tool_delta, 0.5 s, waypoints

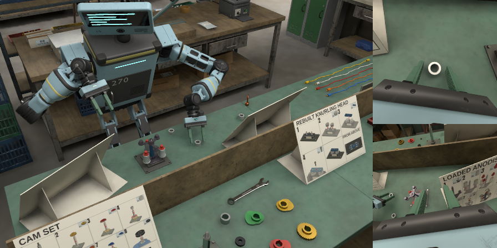R -335 795 1150, 48 70 -52, -73 0 -68, 42. L 60 1103 1327, 13 77 -63, -98 0 -20, 54. Base. Camera 1130, 0 60 80, 100 0 0

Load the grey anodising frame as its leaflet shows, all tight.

R500500500 L499500509500500500500 B500500500
